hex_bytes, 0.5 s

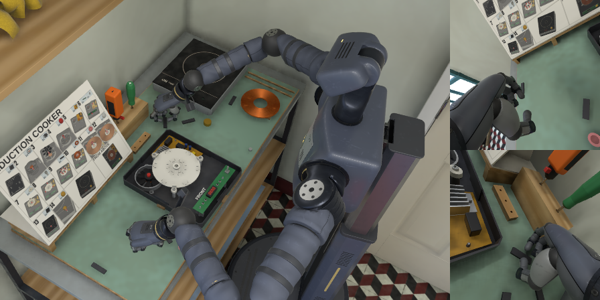R -110 1412 1216, 0 100 0, -99 0 -12, 7, tips 17 31 106, 18 62 108, 6 43 74, -10 40 66, -21 39 59. L -119 1291 651, 0 100 0, 98 0 -19, 14, tips 18 -26 107, 17 -67 108, 6 -44 74, -10 -40 66, -21 -39 59. Base. Camera 2253, 7 79 61, 100 -8 0

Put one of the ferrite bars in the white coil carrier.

8007F98787E37FF81CF1C80081B7FF8027E57FE800800800800800800800800800800800800800800800DA9800800800800800800800800800800800800800800800800800800
